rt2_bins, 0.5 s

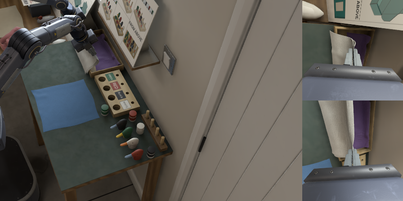R 656 4 108, 42 -4 -91, 90 -9 42, 2. L 674 175 108, 41 -4 -91, 91 -9 42, 3. Base. Camera 93 -1202 1362, 40 50 -76, 85 -52 11

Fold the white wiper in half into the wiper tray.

0 160 125 104 126 106 128 253 160 125 103 127 106 128 242 128 128 128
